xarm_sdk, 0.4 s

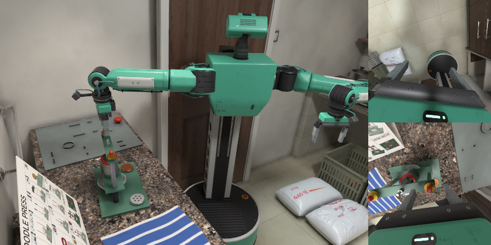R 450 -619 250, -1 -1 -100, -95 -30 1, 74. L 448 318 188, 0 0 -100, 0 -100 0, 110. Base. Camera 1448 -392 814, -88 7 -47, 7 100 3
right.set_servo_cartesian([450.0, -619.4, 249.8, 179.4, -0.3, -72.7])
right.set_gripper_position(571)
left.set_servo_cartesian([448.2, 317.8, 187.9, 180.0, 0.2, 0.1])
left.set_gripper_position(850)
base.move(0.0, 0.0, 0.0)

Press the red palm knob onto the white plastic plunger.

right.set_servo_cartesian([432.7, -621.1, 292.5, 179.5, -0.3, -72.7])
left.set_servo_cartesian([448.3, 317.7, 187.9, 180.0, 0.1, 0.1])
base.move(0.0, -0.1, 0.0)
